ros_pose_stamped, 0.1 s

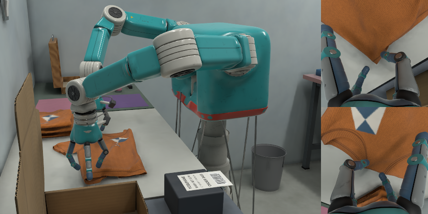R 459 -23 40, -1 0 -100, 100 1 -1, 35, tips 0 -24 123, 96 0 109, 0 24 123, -92 0 112. L 499 297 49, 0 0 -100, -100 0 0, 40, tips 0 27 124, 96 0 108, 0 -27 123, -95 0 110. Base. Camera 522 1218 484, -23 -93 -28, -97 24 0
right_pose: {position: {x: 0.4586, y: -0.0233, z: 0.0399}, orientation: {x: -0.703, y: -0.711, z: 0.002, w: 0.003}}
right_gripper: {position: 0.0352}
right_thumb: {thumb_x: 0.0000, thumb_y: -0.0244, thumb_z: 0.1230}
right_index: {index_x: 0.0959, index_y: 0.0000, index_z: 0.1088}
right_middle: {middle_x: 0.0000, middle_y: 0.0242, middle_z: 0.1231}
right_ring: {ring_x: -0.0917, ring_y: 0.0000, ring_z: 0.1125}
left_pose: {position: {x: 0.4992, y: 0.2969, z: 0.0490}, orientation: {x: -0.707, y: 0.708, z: 0.000, w: 0.001}}
left_gripper: {position: 0.0403}
left_thumb: {thumb_x: 0.0000, thumb_y: 0.0272, thumb_z: 0.1235}
left_index: {index_x: 0.0964, index_y: 0.0000, index_z: 0.1083}
left_middle: {middle_x: 0.0000, middle_y: -0.0265, middle_z: 0.1229}
left_ring: {ring_x: -0.0949, ring_y: 0.0000, ring_z: 0.1098}
base: {forward: 0.0000, left: 0.0000, turn_left: 0.000}

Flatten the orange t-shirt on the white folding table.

right_pose: {position: {x: 0.4585, y: -0.0230, z: 0.0384}, orientation: {x: -0.704, y: -0.711, z: 0.002, w: 0.002}}
right_gripper: {position: 0.0350}
right_thumb: {thumb_x: 0.0000, thumb_y: -0.0246, thumb_z: 0.1230}
right_index: {index_x: 0.0955, index_y: 0.0000, index_z: 0.1092}
right_middle: {middle_x: 0.0000, middle_y: 0.0241, middle_z: 0.1231}
right_ring: {ring_x: -0.0947, ring_y: 0.0000, ring_z: 0.1095}
left_pose: {position: {x: 0.4990, y: 0.2972, z: 0.0465}, orientation: {x: -0.707, y: 0.707, z: 0.000, w: 0.001}}
left_gripper: {position: 0.0405}
left_thumb: {thumb_x: 0.0000, thumb_y: 0.0276, thumb_z: 0.1235}
left_index: {index_x: 0.0961, index_y: 0.0000, index_z: 0.1086}
left_middle: {middle_x: 0.0000, middle_y: -0.0273, middle_z: 0.1228}
left_ring: {ring_x: -0.0961, ring_y: 0.0000, ring_z: 0.1089}
